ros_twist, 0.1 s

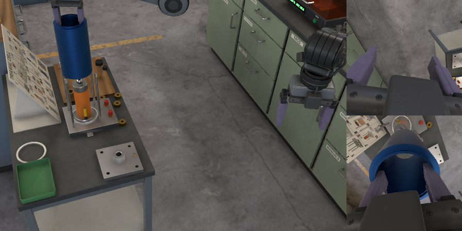R 39 -770 481, 0 0 -100, -13 99 0, 66. L 461 -54 517, 0 0 -100, 0 -100 0, 94. Base. Camera 1231 -309 1191, -74 -6 -67, -11 99 4

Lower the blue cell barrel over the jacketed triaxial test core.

right_twist: {linear: {x: -0.088, y: -0.025, z: -0.007}, angular: {x: 0.00, y: 0.00, z: 0.00}}
right_gripper: {position: 0.070}
left_twist: {linear: {x: 0.000, y: 0.000, z: 0.000}, angular: {x: 0.00, y: 0.00, z: 0.00}}
left_gripper: {position: 0.094}
cmd_vel: {linear: {x: 0.000, y: 0.000}, angular: {z: 0.00}}
